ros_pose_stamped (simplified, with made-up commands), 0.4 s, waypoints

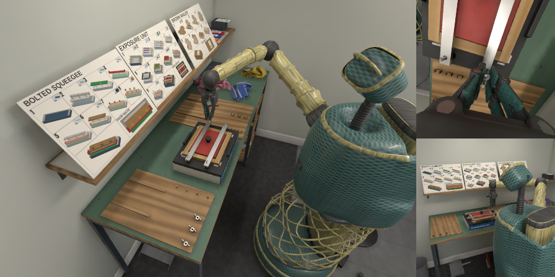R 662 -292 166, -1 0 -100, 96 -26 0, 12. Camera 602 747 937, 5 -74 -68, -100 -8 2
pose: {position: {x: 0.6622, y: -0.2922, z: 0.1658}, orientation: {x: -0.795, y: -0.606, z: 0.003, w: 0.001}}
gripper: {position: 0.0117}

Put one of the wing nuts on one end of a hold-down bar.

pose: {position: {x: 0.6616, y: -0.2920, z: 0.1519}, orientation: {x: -0.795, y: -0.606, z: -0.003, w: 0.000}}
gripper: {position: 0.0000}
